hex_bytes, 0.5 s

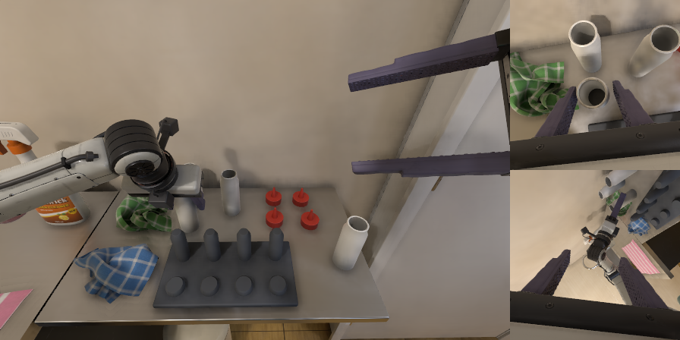R 117 113 233, -88 33 35, -1 71 -71, 85. L -162 396 391, 0 88 47, 100 0 -1, 62. Base. Head 0 37. Camera 1380, 0 60 80, 100 0 0

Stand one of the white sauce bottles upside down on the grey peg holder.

80080080080080080055E8008008008008008009CF800800800800800
